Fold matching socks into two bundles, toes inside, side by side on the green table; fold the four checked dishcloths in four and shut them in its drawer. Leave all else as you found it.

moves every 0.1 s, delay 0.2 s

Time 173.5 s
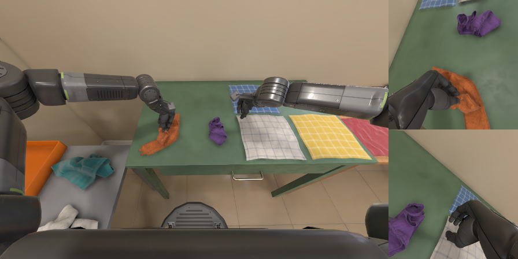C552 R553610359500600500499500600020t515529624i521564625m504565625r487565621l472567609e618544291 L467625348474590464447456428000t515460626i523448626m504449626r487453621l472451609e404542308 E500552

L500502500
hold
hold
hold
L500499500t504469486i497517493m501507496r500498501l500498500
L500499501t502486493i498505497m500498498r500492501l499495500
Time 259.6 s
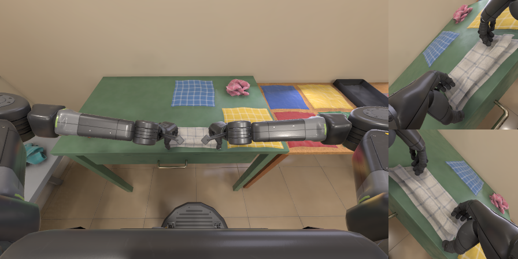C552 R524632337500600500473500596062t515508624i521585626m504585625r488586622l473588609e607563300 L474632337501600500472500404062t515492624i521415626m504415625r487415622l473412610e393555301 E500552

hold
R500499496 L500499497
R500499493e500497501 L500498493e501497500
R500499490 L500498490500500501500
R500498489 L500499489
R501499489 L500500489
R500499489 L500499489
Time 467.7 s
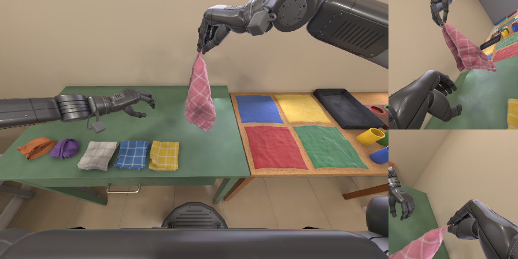C552 R507542360459587529429450550000t514543625i521553626m504550625r488547622l472549609e610529296 L453595349539586533434551445034t515478624i521429626m504428625r488429622l473427609e371531270 E500552

hold
hold
hold
hold
hold
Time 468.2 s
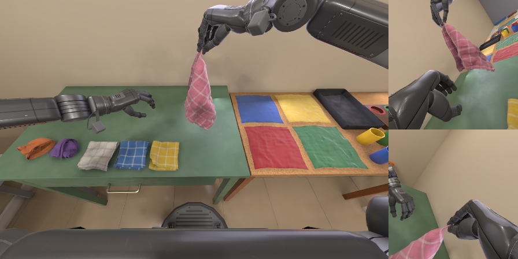C552 R507542360459587529429450550000t514543625i521553626m504550625r488547622l472549609e610529296 L453595349539586533434551445034t515478624i521429626m504428625r488429622l473427609e371531270 E500552

hold
L504498503497498499500i500502500m500501500r500502500
L509498507494496497500t500499500l500502500
L512497511492494496500t500493499i500505499m500502499
L513497512491492495500t500499500i500501500m501500500
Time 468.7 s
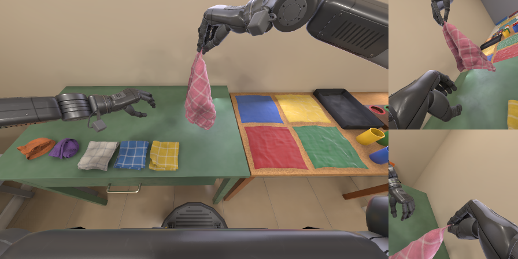C552 R507542360459587529429450550000t514543625i521553626m504550625r488547622l472549609e610529296 L456594351540587529437549440032t515477624i521430626m504429625r488430622l473427609e373531272 E500552

L514496513491492495500t500495499i500503499m500502500
L515496513490492495500t500502501i500498501m500501501
L516496514490491494500i500498500m500501500
L517496514489490494500
L516496515489490494500
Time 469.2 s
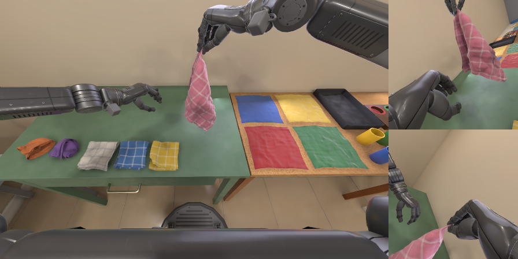C552 R507542360459587529429450550000t514543625i521553626m504550625r488547622l472549609e610529296 L463593358545587520452542423030t515476624i521431625m504431625r488430622l473428609e377532280 E500552

L516495515489491494500
L515496514489491494500
L515496514490491494500
L514497513490492495500e515495516
L513497512491493495500e515491514
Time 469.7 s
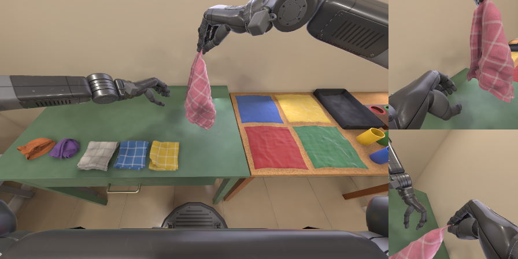C552 R507542360459587529429450550000t514543625i521553626m504550625r488547622l472549609e610529296 L471592365551585510469530410030t515476625i521430625m504431625r488430622l473428609e383533289 E500552

L512496511492493496500
L510498509493494497500
L506497505496496498500
hold
hold
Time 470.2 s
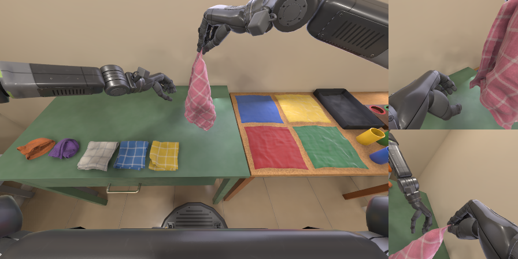C552 R507542360459587529429450550000t514543625i521553626m504550625r488547622l472549609e609529296 L476591370555583505479520404030t515476625i521430625m504431625r488430622l473428609e389529294 E500552

hold
hold
hold
hold
hold
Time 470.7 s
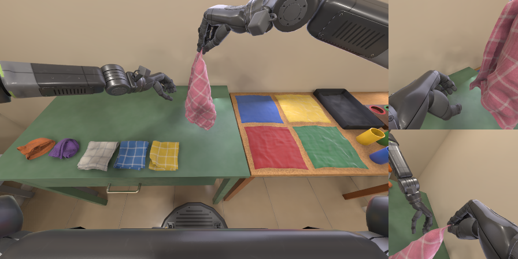C552 R507542360459586529429450550000t514543625i521553626m504550625r488547622l472549609e610529296 L476591370555583506479520404030t515476625i521430625m504431625r488430622l473428609e389530295 E500552

hold
hold
L504500500500499500500t500498500i500502500m500502500r500502500l500502500
L507502502499497500500t500495499i500501500m500501500
L510503503498496500500t500498500i500501500m500501500
L511503504498496500500t500496499i500501500
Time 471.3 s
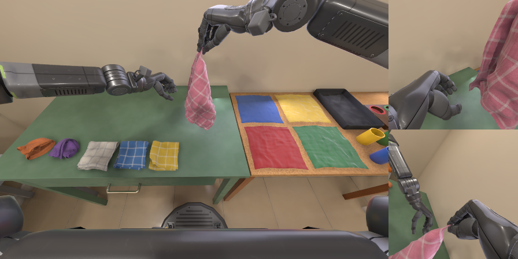C552 R507542360459587529429450550000t514543625i521553626m504550625r488547622l472549609e610529296 L477592371555583506481520404027t515474624i521432625m504432625r488432622l473430609e389532295 E500552

L512502504497496499500t501492498i500504499m500502499
L513503503497496499500t500501500i500501500m500501500
L514503503498496500500
L515504502498497500500m500499501
L515503501497498499500
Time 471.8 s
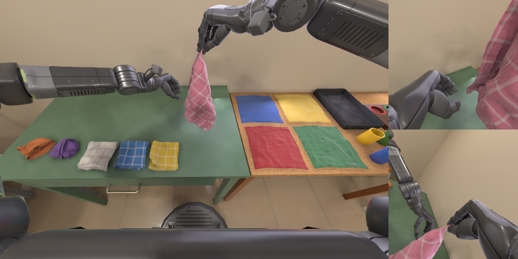C552 R506542360459587529429450550000t514543625i521553626m504550625r488547622l472549609e609529296 L483594373555583506488515402023t515471624i521433625m504433625r488432622l473430609e393536300 E500552

L514502501497498499500
L513502501498498500500
L512502500498498500500
L512501499498499499500
L509501499
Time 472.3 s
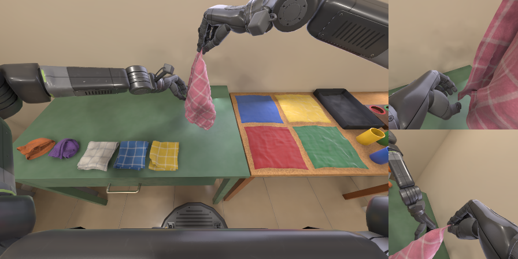C552 R507542360459586529429450550000t514543625i521553626m504550625r488547622l472549609e609529296 L491596374556583504492510401025t515473624i521433625m504432625r488432622l473430609e399538304 E500552

L506500499499500500500
hold
hold
hold
hold
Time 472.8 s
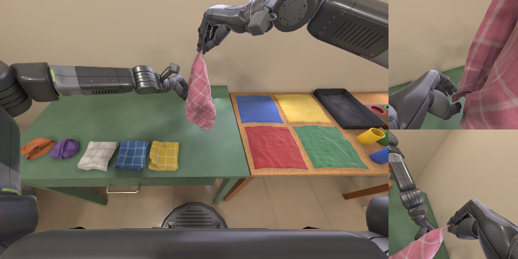C552 R507542360459586529429450550000t514543625i521553626m504550625r488547622l472549609e609529296 L493596374556583503492509401025t515473624i521433625m504432625r488432622l473430609e401538306 E500552

hold
L498499499
hold
hold
hold
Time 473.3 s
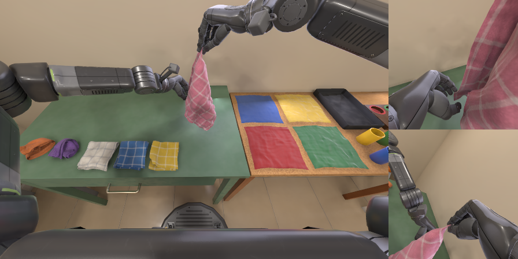C552 R507542360459586529429450550000t514543625i521553626m504550625r488547622l472549609e609529296 L493596374556583503492509401025t515473624i521433625m504432625r488432622l473430609e400538305 E500552

L502499499t500498500i500502500m500503500r500503500l500503500e502498501
L503499500t500496500i500504500m500505500r500506500l500505500e504497502
L504499500500499500500t500496500i500504500m500505500l500505500
L504500499t500496500i500504500m500506500r500506500l500506500
Lt500497500i500504500m500505500r500506500l500506500
Lt500497500i500504500m500506500r500506500l500506500
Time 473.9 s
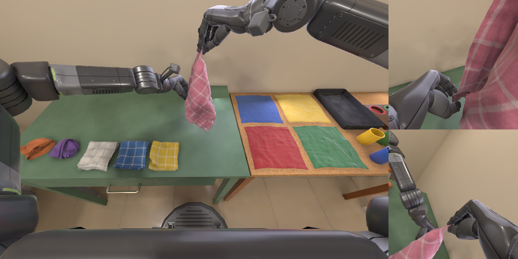C552 R507542360459587529429450550000t514543625i521553626m504550625r488547622l472549609e609529296 L494596374556583503493509401017t515470624i521437625m504437626r488438622l473435610e402538306 E500552

Lt500496500i500504500m500506499r500506500l500506500
Lt500496500i500505500m500506499r500506500l500506500
Lt500496500i500505500m500505500l500505500
Lt500496500i500505500m500504500
Lt500496500i500505500
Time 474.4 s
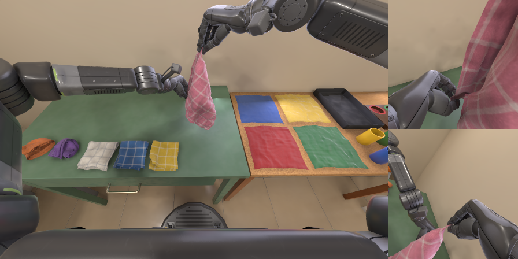C552 R507542360459586529429450550000t514543625i521553626m504550625r488547622l472549609e609529296 L494596374556583503493509401003t515464624i521444625m504447625r488448622l472446610e402538306 E500552

Lt500496500i500505500m500503500r500503500l500503500
Lt500495500i500506499m500504500r500504500l500504500
Lt500494500i500506498
Lt500492499
Lt501490497i499506498
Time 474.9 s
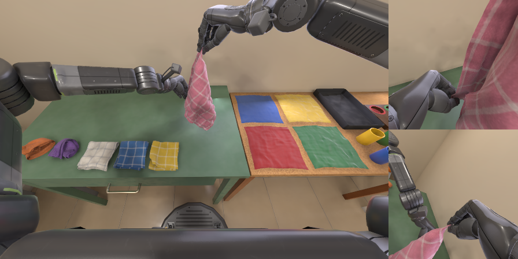C552 R507542360459586529429450550000t514543625i521553626m504550625r488547622l472549609e609529296 L494597374556583503493509401000t515462625i521448626m504451626r488452622l472450610e402538306 E500552

Lt502479491i498512495m501506496
Lt503469485i497518492m501509495
Lt504467484i498519491m501509495
hold
hold
hold
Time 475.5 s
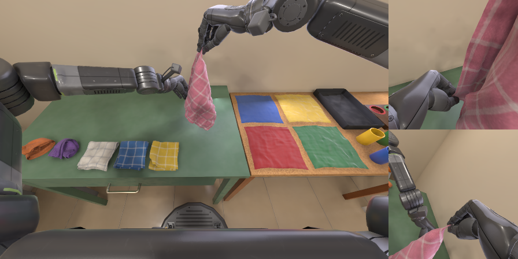C552 R507542360459586529429450550000t514543625i521553626m504550625r488547622l472549609e609529296 L494596374556583503493509401000t514459625i521449626m506452625r488453622l472451610e402538306 E500552

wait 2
R505496495500499501500 L498493495501500500500
R511493492501497501500 L497488491501501501500
R515491489501496502500 L495484488501501501500
R516491488501495502500 L495484486501501501500
R517493487501495502500 L495483486501501502500
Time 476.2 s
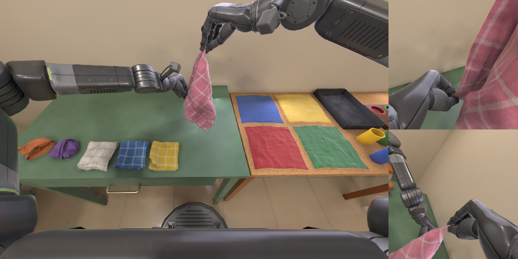C552 R510540358457586529429448547000t514543625i521553626m504550625r488547622l472549609e613530293 L493593371555583504492510401000t514458625i521449626m506452625r488453622l472451610e400536304 E500552

R518493487501495502500 L495482485501501502500
R519494487501495502500 L495480484501502502500e492484490
R519495487501494502500 L495480482501502502500e492483489
R519496486501494503500 L495479482501501502500
R519497486501494503500 L495479481501501502500
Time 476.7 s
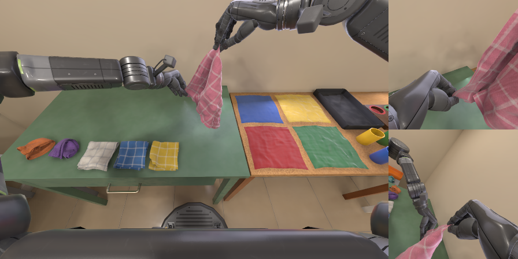C552 R519538352451583526427445539000t514543625i521553626m504550625r488547622l472549609e620536287 L491584364553585504489512401000t514458625i521449626m506452625r488453622l472451610e395529300 E500552

R520498485501494503500 L495478480501502502500
R520499485501493503500 L496478479501502503500
R520502484501493503500 L496479478502501503500
R520505484501493503500 L497479478502502503500
R520508484501493503500e511511481 L498481477501502502500e495486487
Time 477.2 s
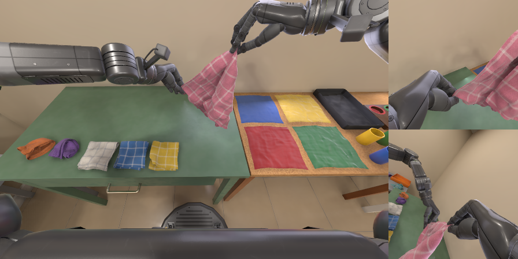C552 R529537345444580522426440530000t514543625i521552626m504550625r488547622l472549609e626544279 L488574354549587505487513402000t514458625i521449626m506452625r488453622l472451610e390523293 E500552

R519510485501492503500 L498481477501502503500
R518512485501492503500 L499483476502502503500
R517514485501493503500 L500484477502502503500
R516516486501493503500 L501486478501501502500
R514518486501493503500 L501487478501501502500
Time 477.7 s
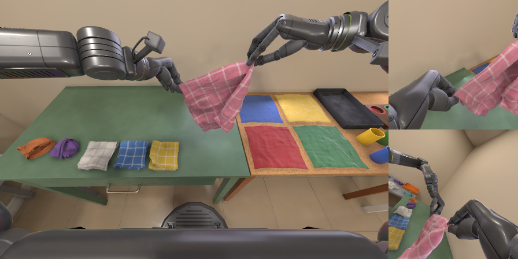C552 R539543337437576516426435519000t514543625i521552626m503550625r488547622l472549609e631550270 L488565343545589506483516403000t514458625i521449626m506452625r488453622l472451610e388517287 E500552

R513517488500494503500 L502488479501501502500
R511517488500494503500 L502489481501502502500
R510516489500494503500 L503491482501502502500
R508516490500495502500 L503492484501501502500e502489495
R507515492500496502500 L503493486501501502500
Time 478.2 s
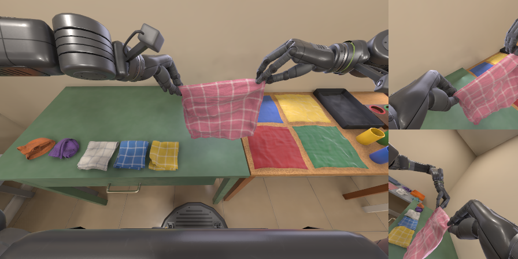C552 R546552331431572510429431511000t514543625i521552626m503550625r488547622l472549609e633554263 L489559333542590507480517403000t514458625i521449626m506452625r488453622l472451610e387513284 E500552

R505513493500496502500 L502494488
R503509495500497501500 L501496492
hold
hold
hold
